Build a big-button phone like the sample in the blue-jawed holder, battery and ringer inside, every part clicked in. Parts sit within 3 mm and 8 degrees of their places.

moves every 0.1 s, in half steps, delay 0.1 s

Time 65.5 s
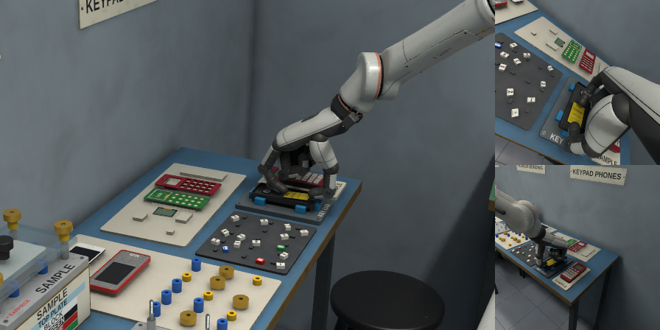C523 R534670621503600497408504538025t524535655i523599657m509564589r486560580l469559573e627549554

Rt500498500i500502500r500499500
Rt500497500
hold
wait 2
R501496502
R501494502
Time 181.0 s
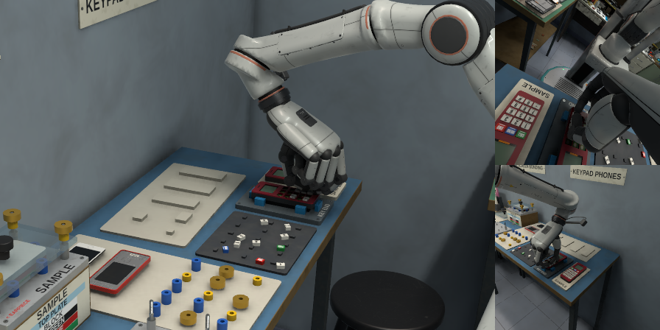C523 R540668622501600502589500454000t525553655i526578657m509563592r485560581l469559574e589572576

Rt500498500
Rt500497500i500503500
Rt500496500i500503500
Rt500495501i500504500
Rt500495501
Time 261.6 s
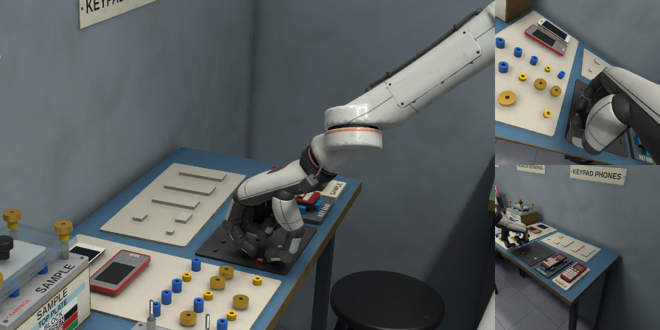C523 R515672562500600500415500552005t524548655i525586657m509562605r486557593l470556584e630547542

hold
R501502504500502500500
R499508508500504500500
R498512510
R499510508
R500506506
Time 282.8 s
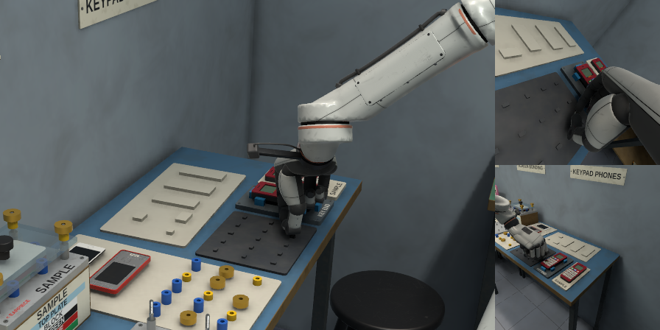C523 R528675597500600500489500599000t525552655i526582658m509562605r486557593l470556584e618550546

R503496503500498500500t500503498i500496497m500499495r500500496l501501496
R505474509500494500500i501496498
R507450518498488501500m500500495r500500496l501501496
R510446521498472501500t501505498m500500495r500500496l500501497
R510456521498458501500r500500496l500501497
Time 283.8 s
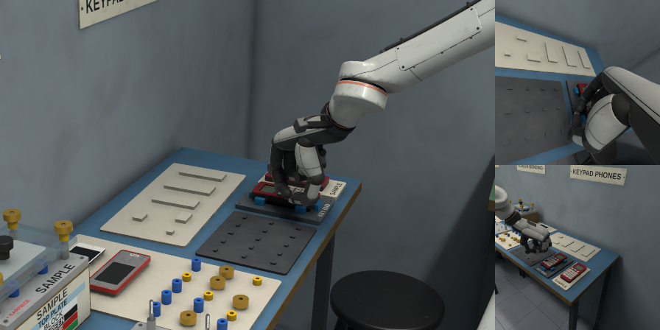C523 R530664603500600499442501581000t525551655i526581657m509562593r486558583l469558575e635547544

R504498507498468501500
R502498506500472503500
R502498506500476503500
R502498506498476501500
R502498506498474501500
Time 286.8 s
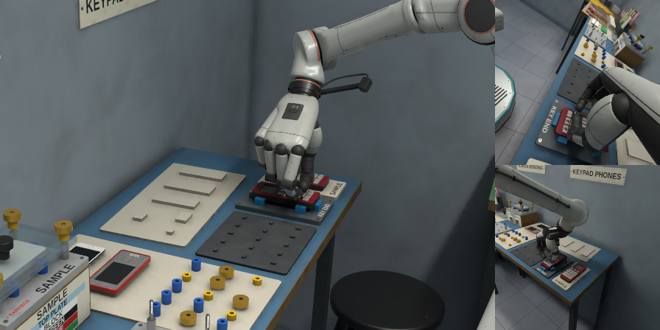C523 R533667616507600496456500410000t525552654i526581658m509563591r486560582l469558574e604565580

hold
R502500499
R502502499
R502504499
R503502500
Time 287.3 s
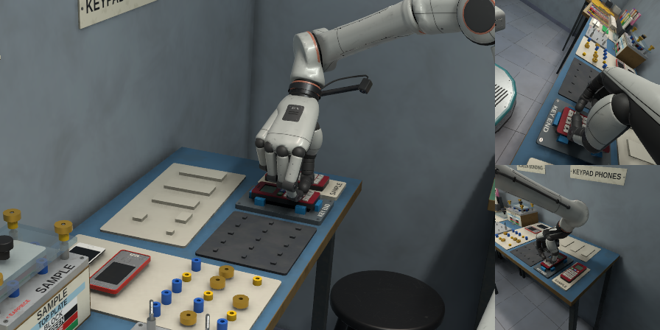C523 R534668616507600496457500410000t525552655i526581658m509563591r486560582l469558574e604565581

R501500502501500502500
R503502500502500506500
R504502499505500509500
R504498499504500507500
hold
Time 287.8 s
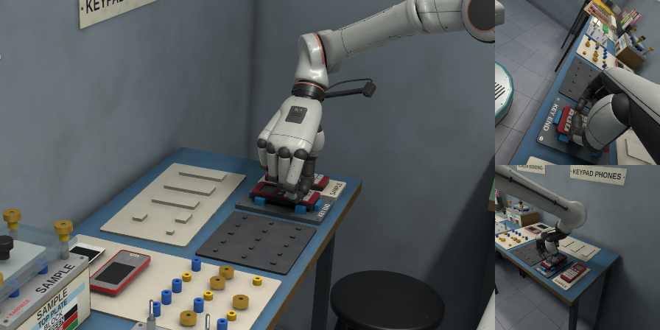C523 R534668616503600499457500410000t524552655i526581657m509563591r486560582l469558574e605564580

hold
Rt500502499i500498499
Rt499500500i500499500
Rt500499500i500501500
Rt500498500i500502500
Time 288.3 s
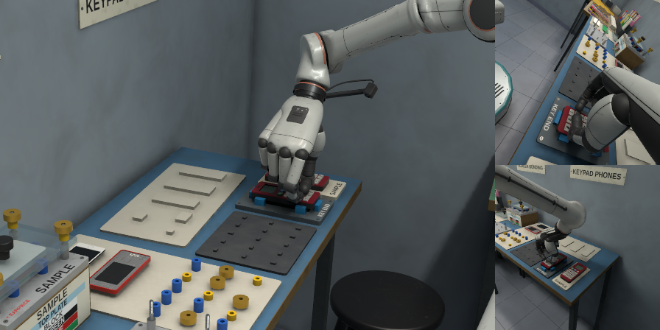C523 R534668616503600499457500410000t524552655i526581658m509563591r486560582l469558574e606563579

Rt500497500i500503500
Rt500496500i500503500
Rt500495500i500503500
hold
hold
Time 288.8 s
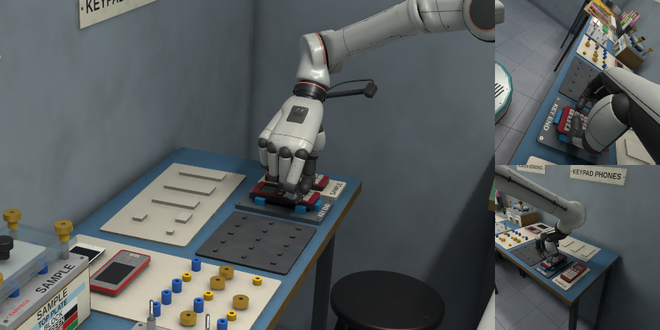C523 R534668616503600499457500410006t524547654i526586658m509563591r486560582l469558574e606563579

Rt500500501
hold
R502496499
R503494500501500502500
R501490504503500503500t500501500i499501500m500500502r500499501l500500501
R502490512501500504500i499500499m500499507r500497504l501497504
R500494521m500500508r500499504l501497505
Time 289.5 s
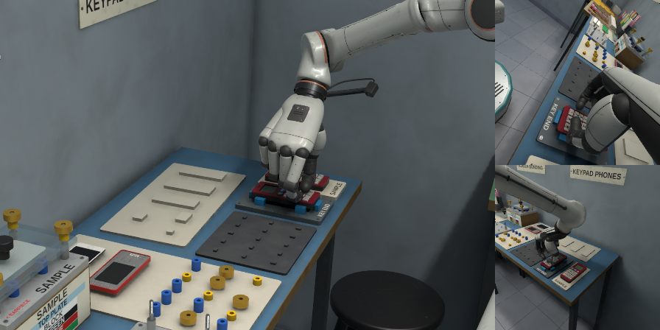C523 R534667617502600499457500410007t524547655i525586658m509563591r486560582l469558574e606563579

R501502520501500502500m499500508r500499503l501497505
R502508509m499500503r500500503l501499504
R503510500m500500503r500500503
R502510499m500500503r500500503l501500502
R502510499r500500503l500500502
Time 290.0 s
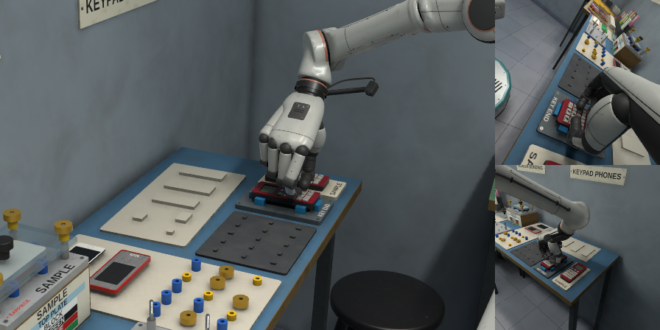C523 R533668620500600500457500410005t524547655i525586656m509562601r486558589l470554582e606564581

Ri500500501m500500503r500500503l500501502
R502502499r500500503
R503492500m500500502r500499502
R503488500r500499502
Rl501500501
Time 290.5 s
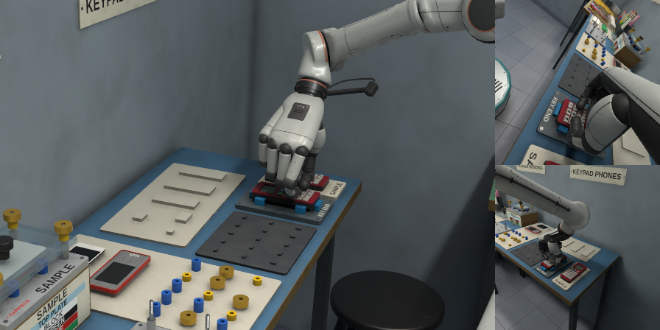C523 R534668621500600500457500410005t524547655i525587657m509562605r486558593l469555584e606564581

hold
hold
R502482499t500494500i499505500
R500464497t500497500i500502500
R497444497t500492500i499507500
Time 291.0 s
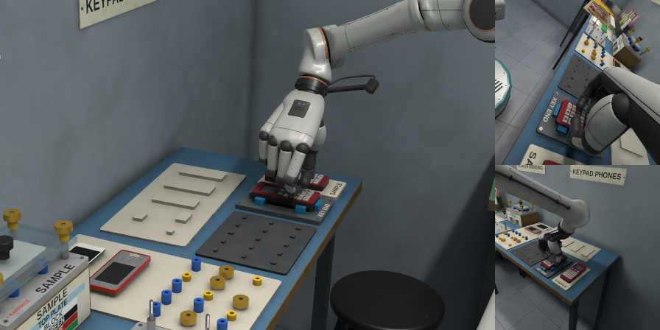C523 R534666621500600500457500410007t524546655i525588657m509562605r486557594l470555585e606563580

R493432498t499489500i499510500
R490426501t498485507i497515507
R489428499t496487511i498510509
R487434498i498507508
R490444498t497498503i499503504
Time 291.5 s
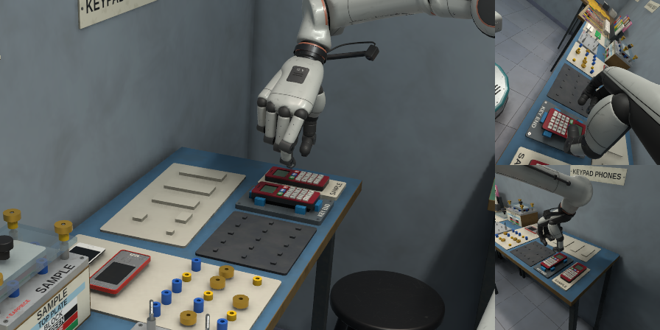C523 R531648621500600500457500410033t522529662i522604664m509562605r486557594l470555585e608561577

R494458500t498500501
R497472500
R499486498t502499501
hold
hold
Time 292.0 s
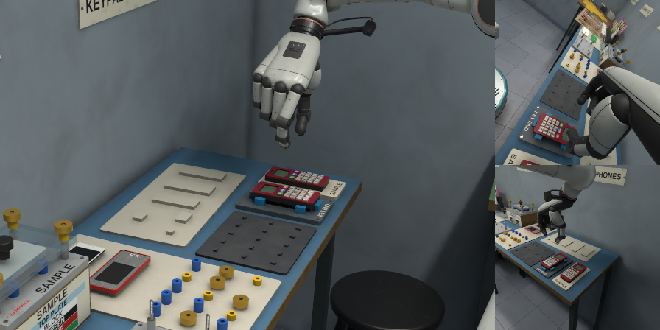C523 R529638621500600500457500410037t519526666i521607667m509562605r486557594l470555585e608561577

hold
hold
hold
hold
hold
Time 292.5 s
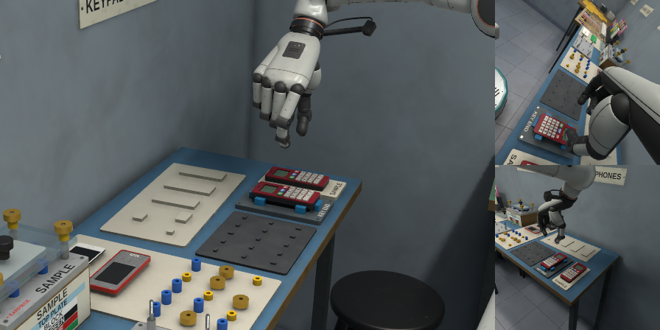C523 R529638620500600500457500410038t521526666i521607667m509562605r486557594l470555585e608561577

hold
hold
hold
hold
hold
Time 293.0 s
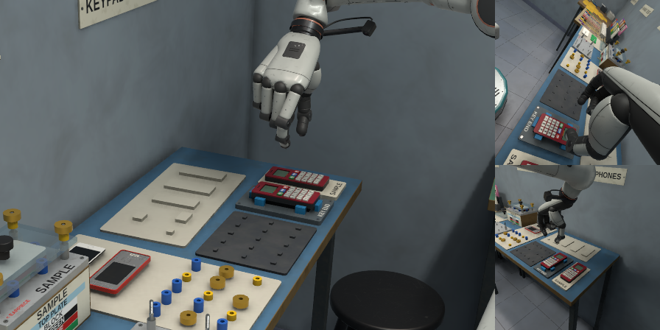C523 R529638620500600500457500410038t521526666i521607667m509562605r486557594l470555585e608561577

done
